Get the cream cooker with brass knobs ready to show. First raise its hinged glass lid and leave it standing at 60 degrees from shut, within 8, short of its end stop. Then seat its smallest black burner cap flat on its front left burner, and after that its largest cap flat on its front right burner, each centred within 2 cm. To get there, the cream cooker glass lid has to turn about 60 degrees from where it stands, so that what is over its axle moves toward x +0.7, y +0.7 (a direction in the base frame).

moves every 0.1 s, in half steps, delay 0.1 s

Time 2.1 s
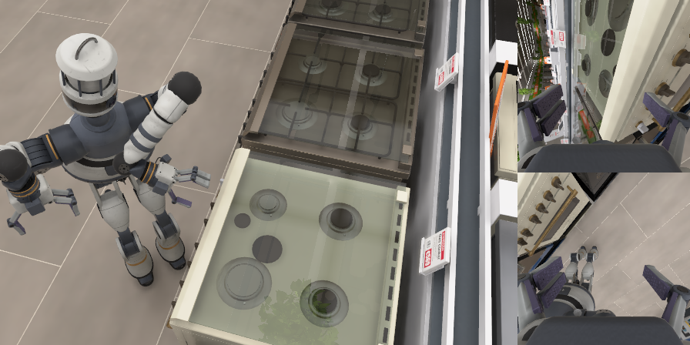C554 R370757400500600500413500451120e312728421 L457794442587547487452588496120e451725482

L502544485505516465500
L506542486505516467500
L511538489505514472500
L516534491502512479500
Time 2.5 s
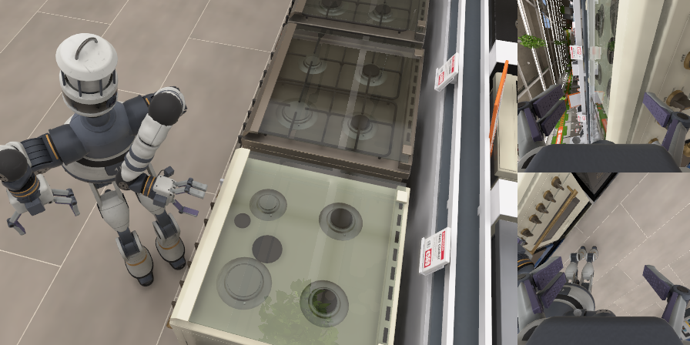C554 R370757400500600500413500451120e312728421 L457803439594525478475597503120e439731469

L513524494501508487500
L506512498
hold
L501500502
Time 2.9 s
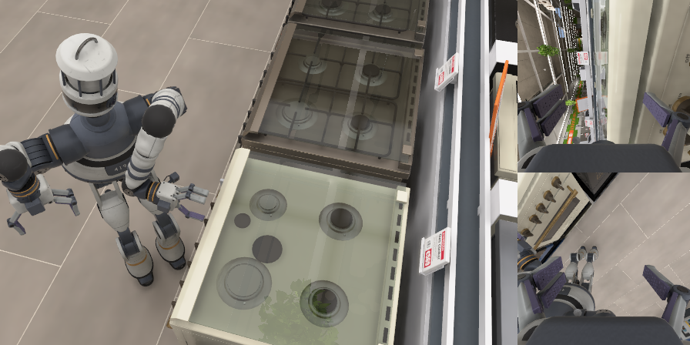C554 R370757400500600500413500451120e312728421 L459807438595517474483598504120e434737464

hold
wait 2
L504500499
L507500496501500498500
L511500495
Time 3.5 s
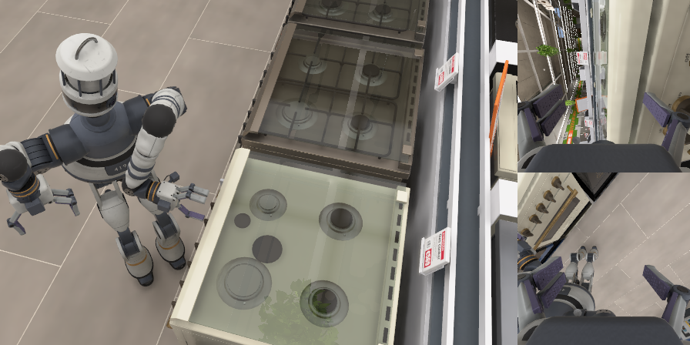C554 R369757400500600500413500451120e312728421 L460807438595518474483598504120e434737464

L511502495
L512500497
L512500497
L512500497
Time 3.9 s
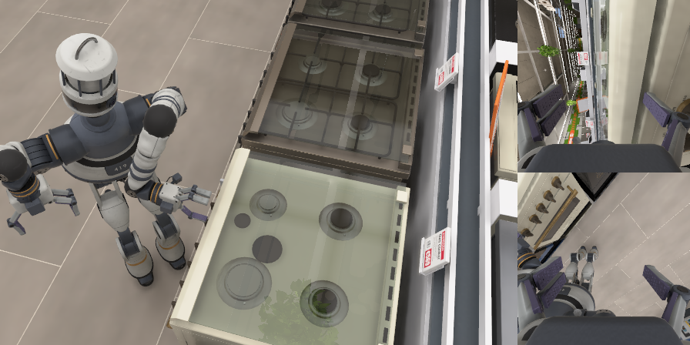C554 R370757400500600500413500451120e312728421 L462807437595517474484599505120e435737464

L512500497
L512500497
L512500497
L512500497
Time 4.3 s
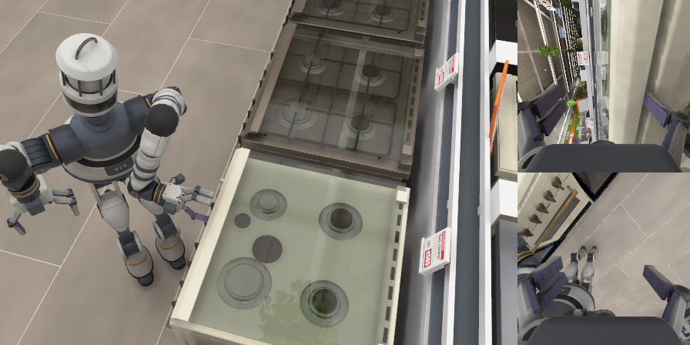C554 R370757400500600500413500451120e312728421 L465807437595517474484599505120e436737464

L512500497
L512500497
L512500497
hold
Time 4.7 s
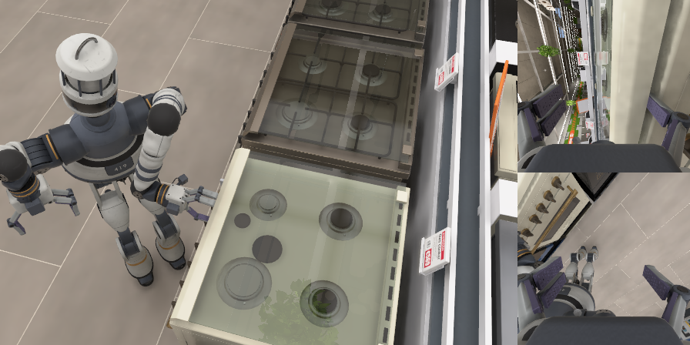C554 R370757400500600500413500451120e312728421 L467807436595517474484599505120e437737465

hold
hold
L500482500
L504464499498500501500
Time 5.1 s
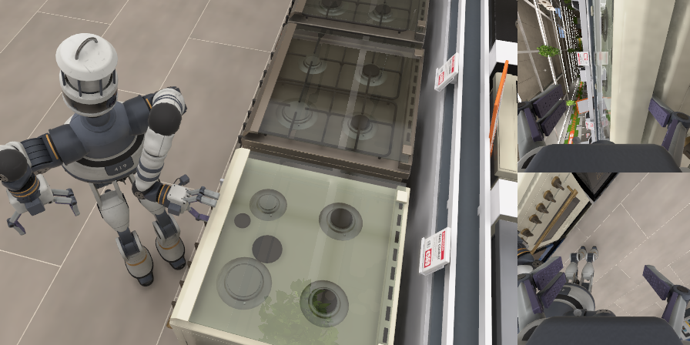C554 R370757400500600500413500451120e312728421 L468807436595517474484599505120e438736465

L506440498498500499500e513460538
L510424497496500495500e513454546
L515406496497500490500e509450556
L519394495496500487500e506446565
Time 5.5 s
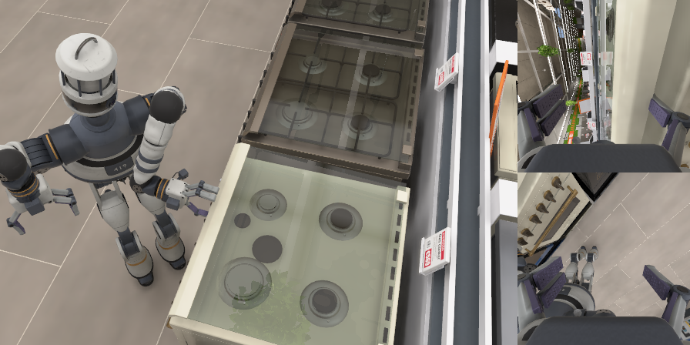C554 R369757400500600500413500451120e312728421 L468798436595517474483598505120e440730471

L523384494494500485500e505448569
L525380493493500483500e523460568
L528378490493500483500e552478560
L531380491495500483500e575496552
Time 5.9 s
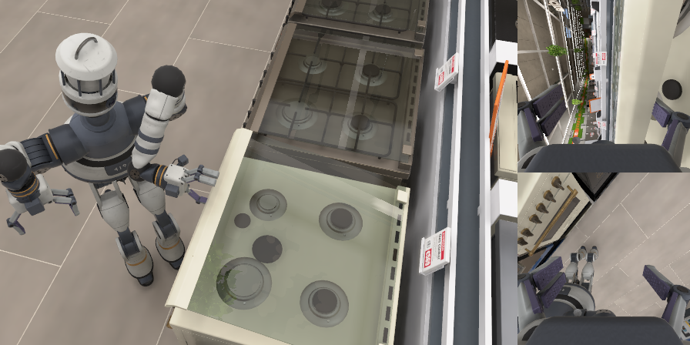C554 R369757400500600500413500451120e312728421 L471777435596511473490599503120e442719485

L535380490495500483500e576504549
L539382491493500483500e568508543
L543384490493500483500e559510542
L547384489493500483500e550510538
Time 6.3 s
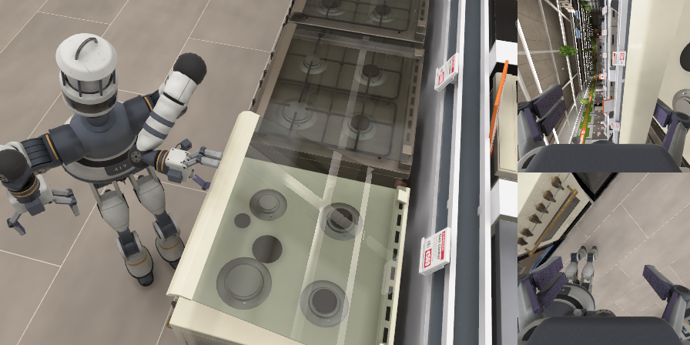C554 R369757400500600500413500451120e312728421 L476755433596502473498600501120e456719495

L548392487495500483500e544514531
L552390485493502483500e537512529
L556392484493502483500e532512526
L560396485496500485500e525510522
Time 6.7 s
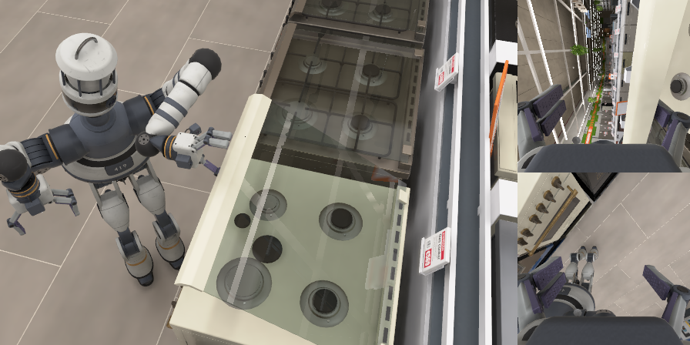C554 R369757400500600500413500451120e312728421 L486733431596493474507600498120e465722502

L564402482496500485500e519510517
L567400481496502485500e514506513
L571404480494502485500e511504509
L573408479494502485500e507504502
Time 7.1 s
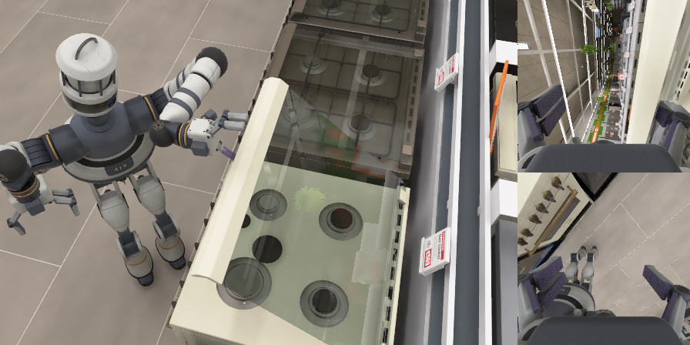C554 R369757400500600500413500451120e312728421 L498714427595484474516599496120e469723505

L573416479496502485500e507506494
L571424480496502485500
L567432481496502487500
L562444483497502488500
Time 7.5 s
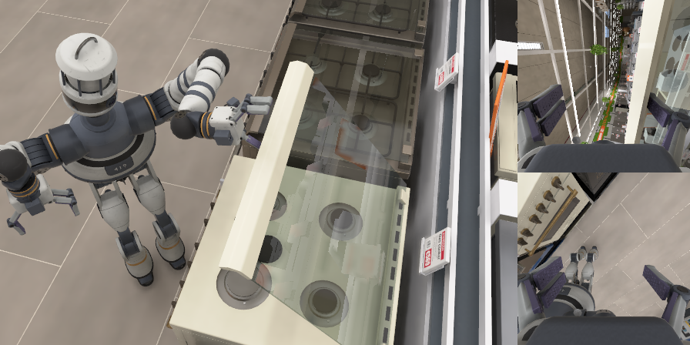C554 R369757400500600500413500451120e312728421 L513697423594475475524597493120e470724503

L555454482497502488500
L548462485497502490500
L538470487498502492500
L530478489498502494500
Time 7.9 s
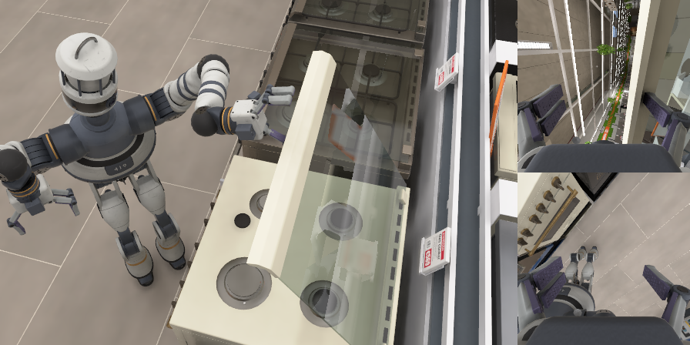C554 R370757400500600500413500451120e312728421 L524687420592469475530595491120e469726499

L517488493
hold
L499498498499500498500
hold
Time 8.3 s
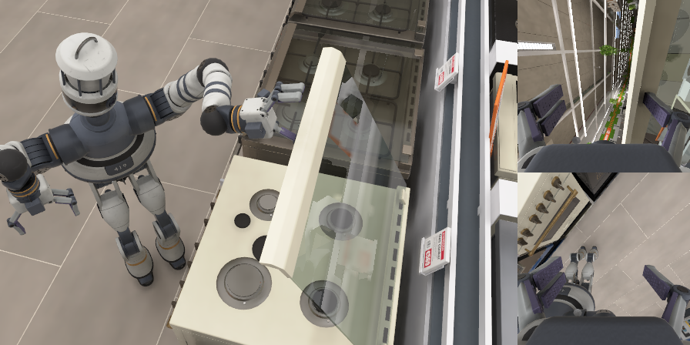C554 R370757400500600500413500451120e312728421 L528685419591466475532594491120e469727497

L502500499
L488506503
L465516510
L444530516502500506500e504492528
L431544521506500515500
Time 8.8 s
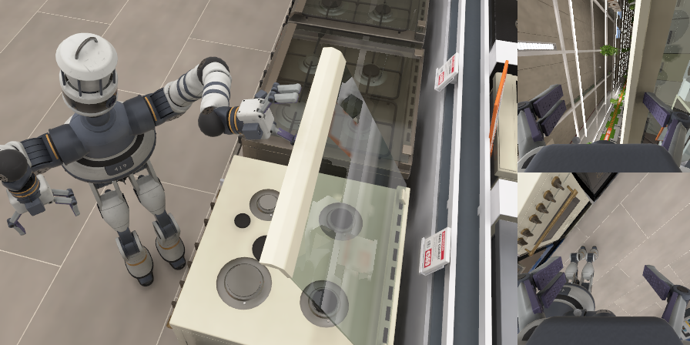C554 R370757400500600500413500451120e312728421 L525686420590466475533594491120e469726499

L433558521509500526500
L443570520512500534500e499494517
L455580517513500538500e505502511
L465588516513500540500e508504508
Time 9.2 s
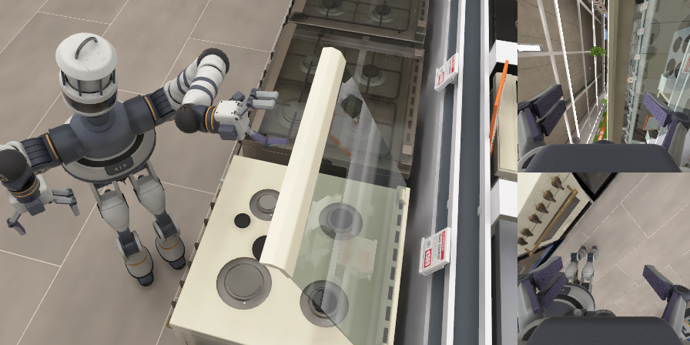C554 R369757400500600500413500451120e312728421 L511699424595483472516599496120e470724505

L473592516514500542500e508504506
L475594515516500541500e509506504
L479596512516500541500e513510501
L479596512516502541500e515512500
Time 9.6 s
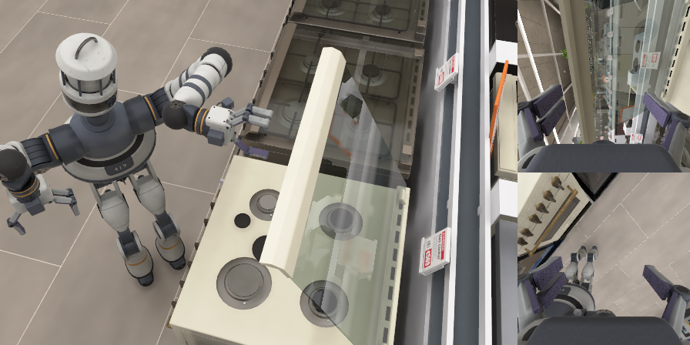C554 R369757400500600500413500451120e312728421 L506714427595507471493600504120e472725506

L479598512514502542500e516514500
L479598512514500542500e518516499
L479596512516500541500e518518497
L480596512516502541500e520520497
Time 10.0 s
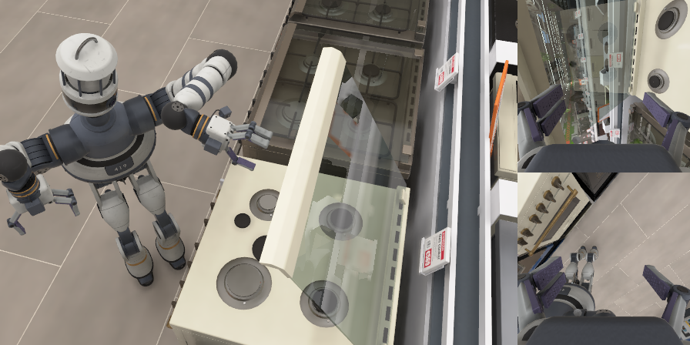C554 R370757400500600500413500451120e312728421 L502733429589535472468594513120e475728507

L480598512516502541500e522524498
L480594512513502540500e524524497
L480596510515502539500e524528495
L482594509515500539500e524530497
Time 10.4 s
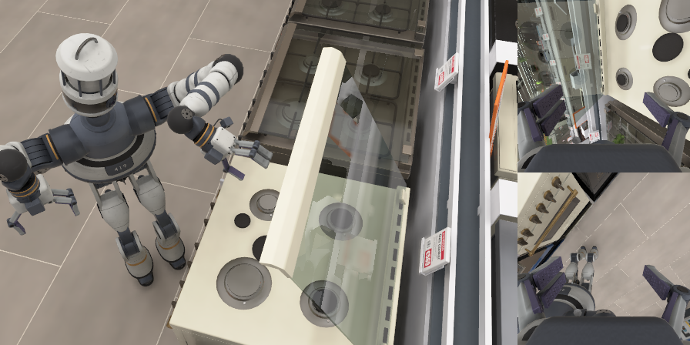C554 R370757400500600500413500451120e312728421 L498752432576560475445580522120e480732507

L482598509516500541500e526534497
L482592511513502540500e527534499
L482594511513502540500
L482594509513502540500
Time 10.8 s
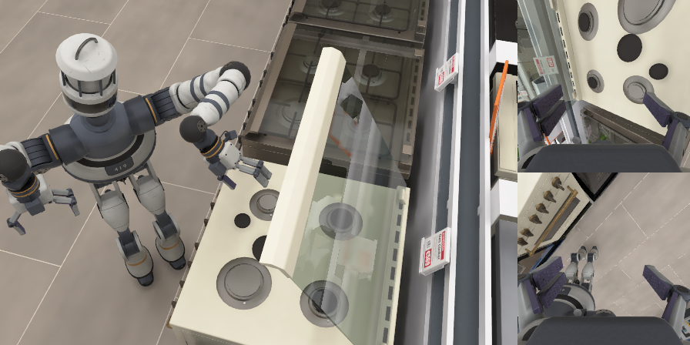C554 R370757400500600500413500451120e312728421 L494770434558579481426561529120e485738506

L482594509513502540500
L482592509513502538500
L482594511513502540500e524546497
L484594511515502539500e524550495
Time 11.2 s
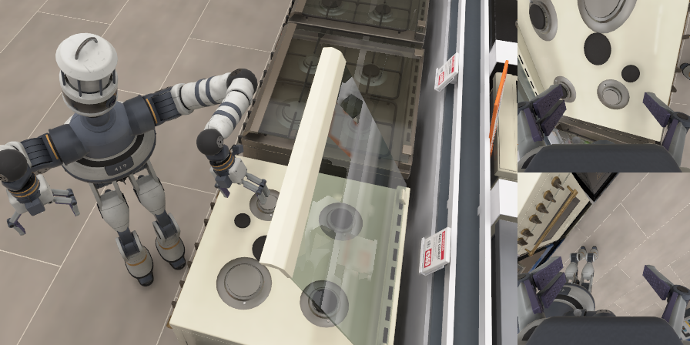C554 R370757400500600500413500451120e312728421 L491789435535593488414537534120e489746506

L486590508513502538500e521548492
L489582505512502534500e517544495
L491574505508500529500e513538494
L495568504505500519500e512534497
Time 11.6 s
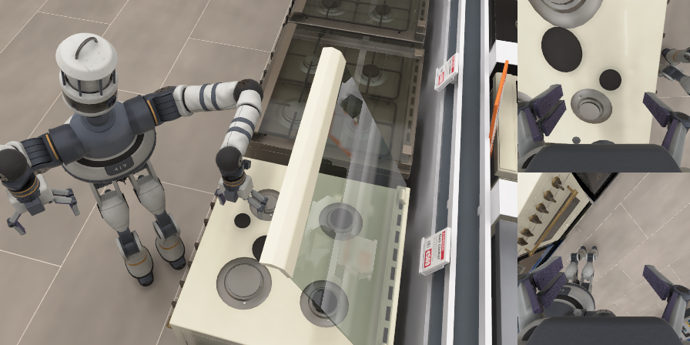C554 R370757400500600500413500451120e312728421 L488807437510599497408510538120e493755505

L499556502503500510500e508528498
L498544501
L500526500
L500518500
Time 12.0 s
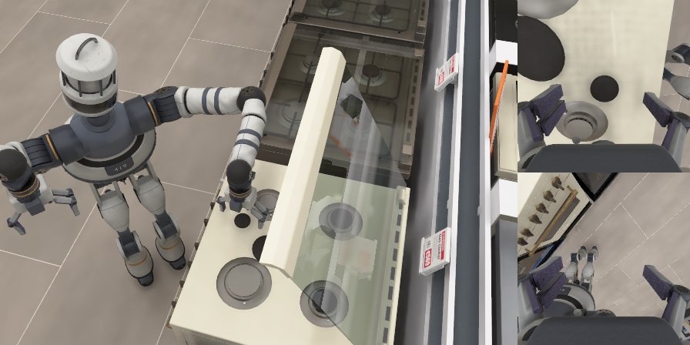C554 R370757400500600500413500451120e312728421 L487818437500600500408500538120e495761505

hold
hold
hold
L500498500500500500460
L500500500500500500460
